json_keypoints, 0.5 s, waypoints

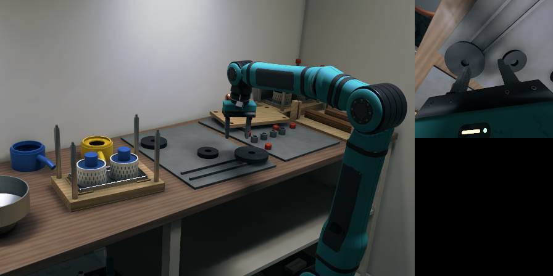R 538 96 108, 0 1 -100, 27 96 0, 61. Base. Camera -971 903 749, 85 -39 -36, -40 -92 6
{"arm": {"points": [538.0, 95.2, 228.2, 526.7, 56.9, 108.0, 548.5, 134.7, 108.3]}, "base": [0.0, 0.0, 0.000]}

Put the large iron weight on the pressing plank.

{"arm": {"points": [534.9, 68.2, 184.8, 526.2, 27.9, 65.0, 542.4, 108.0, 64.7]}, "base": [0.0, -0.1, 0.000]}
